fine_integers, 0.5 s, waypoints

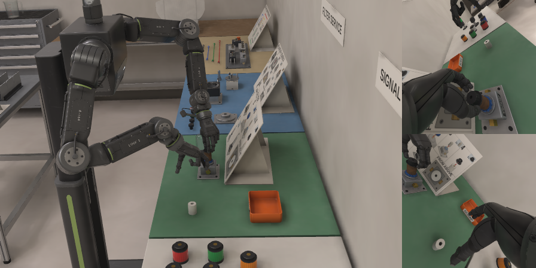R 371 -208 182, 0 0 -100, 97 26 0, 81, tips 13 -11 103, 20 89 104, 5 90 105, -8 34 56, -18 33 50. L 420 81 116, 1 0 -100, -40 92 0, 38, tips 12 -14 104, 20 -64 105, 6 -65 106, -8 -34 55, -18 -34 49. Base. Camera 482 -1682 1002, -4 90 -42, 100 3 -5
37126,-20771,18221,-19113,-24900,-2,8060,1266,-1052,10324,1973,8902,10426,527,8963,10528,-838,3403,5569,-1755,3317,5040,42047,8139,11600,-6358,30716,-40,3788,1246,-1409,10446,1951,-6428,10533,571,-6486,10554,-833,-3397,5527,-1841,-3353,4912,0,0,0

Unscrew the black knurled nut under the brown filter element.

37111,-20789,18213,-19111,-24898,-1,8060,1252,-1034,10329,1975,8899,10427,530,8962,10528,-851,3426,5567,-1729,3321,5040,41981,8235,11667,12500,28812,-24,3737,1243,-1379,10448,1952,-6433,10531,572,-6511,10551,-832,-3397,5569,-1830,-3357,4919,-10,2,1
